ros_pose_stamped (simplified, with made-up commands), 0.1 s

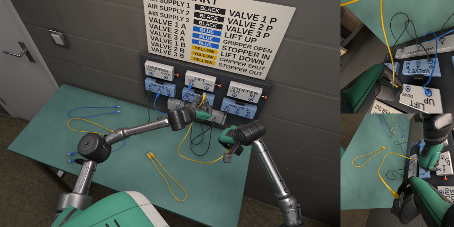R 529 -213 291, 7 -38 -92, 45 84 -31, 1, tips 19 35 106, 19 58 107, 7 45 63, -10 43 56, -22 42 50. L 694 -44 339, 100 0 0, 0 59 81, 1, tips 15 -37 124, 23 -48 125, 6 -57 127, -11 -43 56, -22 -42 51. Base. Camera 50 -138 1104, 56 20 -80, 34 -94 -1
right_pose: {position: {x: 0.5288, y: -0.2129, z: 0.2906}, orientation: {x: 0.223, y: 0.955, z: -0.178, w: 0.080}}
right_gripper: {position: 0.0011}
right_thumb: {thumb_x: 0.0194, thumb_y: 0.0351, thumb_z: 0.1060}
right_index: {index_x: 0.0193, index_y: 0.0575, index_z: 0.1071}
right_middle: {middle_x: 0.0066, middle_y: 0.0448, middle_z: 0.0628}
right_ring: {ring_x: -0.0101, ring_y: 0.0432, ring_z: 0.0557}
right_little: {little_x: -0.0221, little_y: 0.0419, little_z: 0.0504}
left_pose: {position: {x: 0.6935, y: -0.0443, z: 0.3387}, orientation: {x: 0.321, y: 0.629, z: 0.322, w: 0.630}}
left_gripper: {position: 0.0006}
left_thumb: {thumb_x: 0.0152, thumb_y: -0.0371, thumb_z: 0.1241}
left_index: {index_x: 0.0231, index_y: -0.0480, index_z: 0.1245}
left_middle: {middle_x: 0.0058, middle_y: -0.0574, middle_z: 0.1269}
left_ring: {ring_x: -0.0105, ring_y: -0.0432, ring_z: 0.0556}
left_little: {little_x: -0.0221, little_y: -0.0416, little_z: 0.0508}
base: {forward: 0.0000, left: 0.0000, turn_left: 0.000}

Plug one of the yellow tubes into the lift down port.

right_pose: {position: {x: 0.5288, y: -0.2130, z: 0.2907}, orientation: {x: 0.223, y: 0.955, z: -0.178, w: 0.080}}
right_gripper: {position: 0.0000}
right_thumb: {thumb_x: 0.0208, thumb_y: 0.0432, thumb_z: 0.1018}
right_index: {index_x: 0.0204, index_y: 0.0496, index_z: 0.1024}
right_middle: {middle_x: 0.0066, middle_y: 0.0449, middle_z: 0.0628}
right_ring: {ring_x: -0.0102, ring_y: 0.0434, ring_z: 0.0556}
right_little: {little_x: -0.0213, little_y: 0.0410, little_z: 0.0511}
left_pose: {position: {x: 0.6946, y: -0.0439, z: 0.3384}, orientation: {x: 0.322, y: 0.628, z: 0.321, w: 0.631}}
left_gripper: {position: 0.0000}
left_thumb: {thumb_x: 0.0160, thumb_y: -0.0483, thumb_z: 0.1207}
left_index: {index_x: 0.0220, index_y: -0.0449, index_z: 0.1233}
left_middle: {middle_x: 0.0054, middle_y: -0.0485, middle_z: 0.1225}
left_ring: {ring_x: -0.0108, ring_y: -0.0435, ring_z: 0.0553}
left_little: {little_x: -0.0217, little_y: -0.0416, little_z: 0.0508}
base: {forward: 0.0003, left: -0.0001, turn_left: 0.000}
